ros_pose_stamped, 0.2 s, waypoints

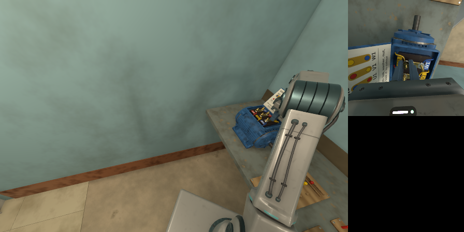R 670 -132 205, 0 0 -100, -77 64 -1, 13. Base. Camera -2 181 750, 64 26 -73, 38 -92 0
pose: {position: {x: 0.6704, y: -0.1325, z: 0.2053}, orientation: {x: -0.423, y: 0.906, z: -0.003, w: 0.001}}
gripper: {position: 0.0132}
base: {forward: 0.0000, left: 0.0000, turn_left: 0.000}

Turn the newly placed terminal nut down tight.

pose: {position: {x: 0.6705, y: -0.1317, z: 0.2046}, orientation: {x: -0.288, y: 0.958, z: -0.003, w: 0.000}}
gripper: {position: 0.0005}
base: {forward: 0.0001, left: 0.0000, turn_left: -0.001}
